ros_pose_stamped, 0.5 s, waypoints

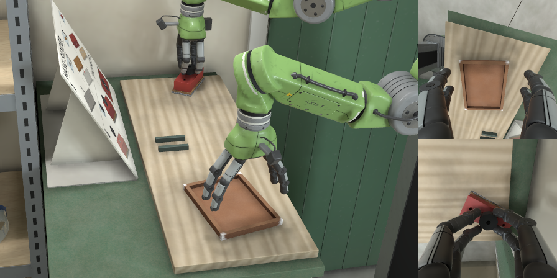R 454 -415 76, 0 -1 -100, -2 -100 1, 20, tips 19 -18 146, 18 18 147, -18 18 147, -18 -19 146. L 478 196 104, 0 0 -100, 98 20 0, 126, tips 18 74 147, 18 -74 147, -18 -74 147, -18 74 147. Base. Camera 849 1221 870, -23 -82 -52, -97 24 6
right_pose: {position: {x: 0.4537, y: -0.4146, z: 0.0758}, orientation: {x: 1.000, y: -0.010, z: -0.001, w: 0.003}}
right_gripper: {position: 0.0195}
right_thumb: {thumb_x: 0.0187, thumb_y: -0.0179, thumb_z: 0.1461}
right_index: {index_x: 0.0184, index_y: 0.0176, index_z: 0.1466}
right_middle: {middle_x: -0.0184, middle_y: 0.0182, middle_z: 0.1466}
right_ring: {ring_x: -0.0184, ring_y: -0.0188, ring_z: 0.1463}
left_pose: {position: {x: 0.4779, y: 0.1961, z: 0.1042}, orientation: {x: -0.631, y: -0.776, z: 0.001, w: 0.001}}
left_gripper: {position: 0.1261}
left_thumb: {thumb_x: 0.0184, thumb_y: 0.0740, thumb_z: 0.1466}
left_index: {index_x: 0.0184, index_y: -0.0740, index_z: 0.1465}
left_middle: {middle_x: -0.0184, middle_y: -0.0741, middle_z: 0.1465}
left_ring: {ring_x: -0.0184, ring_y: 0.0741, ring_z: 0.1465}
base: {forward: 0.0000, left: 0.0000, turn_left: 0.000}

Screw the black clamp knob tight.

right_pose: {position: {x: 0.4538, y: -0.4141, z: 0.0746}, orientation: {x: 1.000, y: -0.012, z: 0.000, w: 0.003}}
right_gripper: {position: 0.0118}
right_thumb: {thumb_x: 0.0187, thumb_y: -0.0104, thumb_z: 0.1471}
right_index: {index_x: 0.0184, index_y: 0.0161, index_z: 0.1467}
right_middle: {middle_x: -0.0184, middle_y: 0.0188, middle_z: 0.1468}
right_ring: {ring_x: -0.0184, ring_y: -0.0160, ring_z: 0.1470}
left_pose: {position: {x: 0.4781, y: 0.1960, z: 0.1042}, orientation: {x: -0.631, y: -0.776, z: 0.001, w: 0.001}}
